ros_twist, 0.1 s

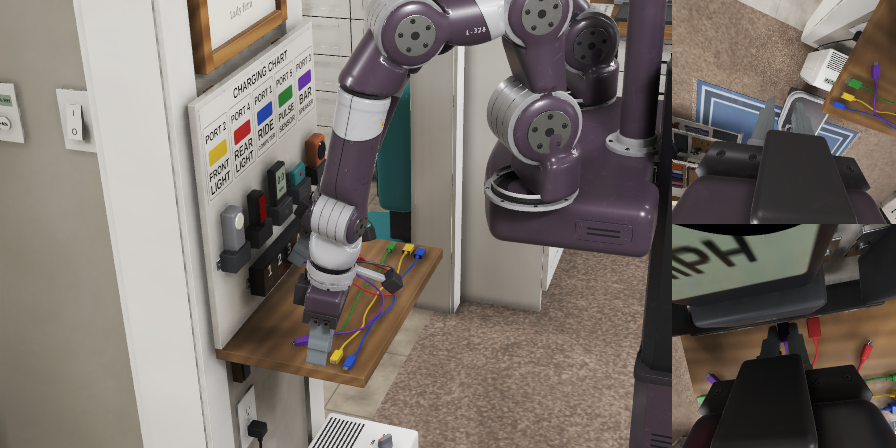R 532 0 71, 49 0 -87, 0 -100 0, 16. L 348 348 129, 17 2 -99, 17 -99 1, 27. Base. Camera -161 1501 983, 34 -82 -46, -93 -36 -4

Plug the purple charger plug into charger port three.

right_twist: {linear: {x: -0.022, y: -0.003, z: -0.004}, angular: {x: 0.00, y: 0.00, z: 0.00}}
right_gripper: {position: 0.000}
left_twist: {linear: {x: 0.008, y: 0.000, z: -0.003}, angular: {x: 0.00, y: 0.00, z: 0.00}}
left_gripper: {position: 0.027}
cmd_vel: {linear: {x: 0.000, y: 0.000}, angular: {z: 0.00}}
